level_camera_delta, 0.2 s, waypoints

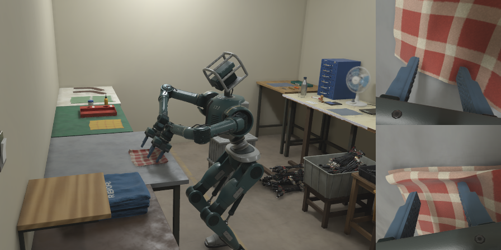R -244 807 2132, -49 85 -17, 81 52 26, 50. L -186 806 1955, -50 85 -16, 81 53 24, 51. Base. Camera 1639, 1 29 96, 100 -2 0

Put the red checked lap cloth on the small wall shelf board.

R500501500500500500501 L500502500500500500501 B491500500
